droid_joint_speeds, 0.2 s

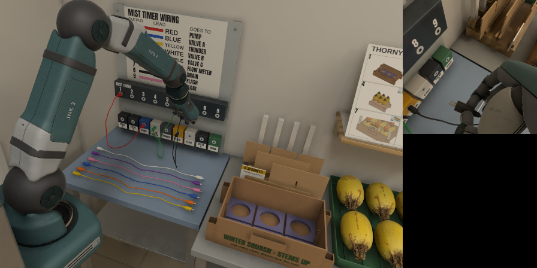R joints 2 23 104 29 82, 637 16 243, 27 59 -76, 32 -80 -51, 1, tips 18 35 106, 18 57 108, 7 45 62. Torso joints 705. Camera -190 -500 779, 76 39 -52, 50 -86 9

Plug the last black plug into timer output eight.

[0.19, 0.48, -0.80, 0.52, 0.37, 1.00, 0.000, 0.000, 0.000, 0.000, 0.000, 0.000, 0.000, 0.000, 0.000, 0.000]
